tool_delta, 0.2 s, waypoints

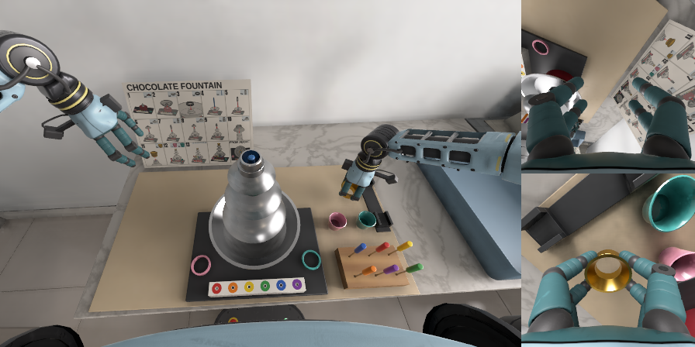R 289 584 358, 0 100 0, -45 0 -89, 28, tips 19 -22 130, 19 22 130, -19 22 130, -19 -22 130. L -299 363 343, 23 97 12, -46 0 89, 65, tips 18 40 131, 19 -41 131, -19 -40 131, -19 40 131. Base. Head -3 54. Camera 642, 0 81 59, 100 0 0

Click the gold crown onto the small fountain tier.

R483520458500500493485t499516495i500475490m500475490r500525490 L500500500500500500499t500500500i500500500m500500500r500500500 B500500500 E499500
